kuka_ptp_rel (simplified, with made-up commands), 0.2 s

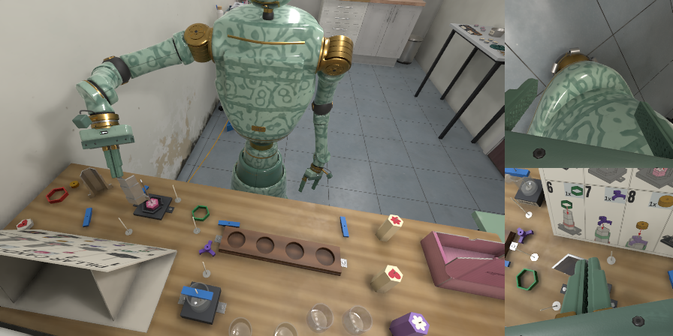R joints 67 63 -51 103 95 -76 -151, 582 -317 1052, 57 29 -77, 45 -89 0, 2. L joints -27 3 16 49 109 -30 124, 39 289 473, 39 -18 -90, 61 -68 40, 110. Torso joints 336. Base. Camera 931 103 1522, -68 -11 -72, -18 98 3

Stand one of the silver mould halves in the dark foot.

R: PTP_REL {A1 -1.89, A2 0.06, A3 -1.72, A4 -0.99, A5 -0.83, A6 4.34, A7 -4.62}
R: GRIP(0.0)
L: PTP_REL {A1 0.49, A2 -0.08, A3 0.43, A4 -0.93, A5 0.36, A6 -0.30, A7 -0.76}
SET_torso({t1 1.7})
